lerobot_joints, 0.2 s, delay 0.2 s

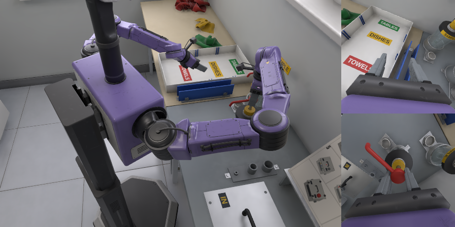R joints 108 43 76 90 70 108 -112, 544 -200 238, -2 1 -100, 84 54 -1, 36. L joints 88 58 81 122 17 68 54, 574 168 178, 76 -12 -64, -16 -99 0, 62. Torso joints 763. Base. Camera -161 -609 962, 39 55 -74, 82 -57 0
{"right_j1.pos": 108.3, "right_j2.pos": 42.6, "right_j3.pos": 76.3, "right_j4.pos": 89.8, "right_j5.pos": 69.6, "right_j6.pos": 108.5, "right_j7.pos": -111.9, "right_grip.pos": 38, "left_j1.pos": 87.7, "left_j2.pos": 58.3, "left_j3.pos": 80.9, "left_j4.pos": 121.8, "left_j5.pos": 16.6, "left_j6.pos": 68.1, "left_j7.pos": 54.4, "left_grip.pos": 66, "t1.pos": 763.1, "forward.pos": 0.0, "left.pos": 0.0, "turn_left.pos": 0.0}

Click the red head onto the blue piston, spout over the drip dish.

{"right_j1.pos": 105.1, "right_j2.pos": 42.8, "right_j3.pos": 77.3, "right_j4.pos": 89.7, "right_j5.pos": 68.6, "right_j6.pos": 106.8, "right_j7.pos": -111.2, "right_grip.pos": 27, "left_j1.pos": 87.6, "left_j2.pos": 57.9, "left_j3.pos": 80.8, "left_j4.pos": 121.3, "left_j5.pos": 16.7, "left_j6.pos": 67.9, "left_j7.pos": 54.4, "left_grip.pos": 66, "t1.pos": 763.7, "forward.pos": 0.0, "left.pos": 0.0, "turn_left.pos": 0.0}
